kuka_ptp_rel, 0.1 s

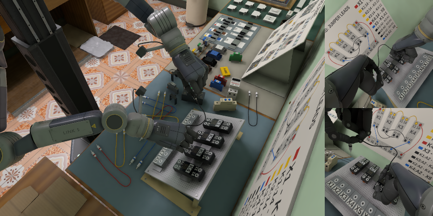R joints 39 50 -88 88 16 -34 54, 595 -21 118, 32 35 -88, 88 24 41, 10, tips 17 29 107, 17 65 108, 6 43 73, -10 40 64, -22 39 59. L joints 35 42 -62 107 22 -71 19, 553 84 202, 29 -5 -96, -88 37 -29, 0, tips 18 -39 106, 19 -50 108, 7 -45 63, -10 -43 56, -22 -42 51. Torso joints 613. Base. Camera 746 -315 734, -37 46 -80, 82 58 -5

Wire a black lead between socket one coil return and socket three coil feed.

R: PTP_REL {A1 -0.30, A2 -0.10, A3 0.11, A4 -0.69, A5 -0.06, A6 0.47, A7 -0.06}
R: GRIP(9.8)
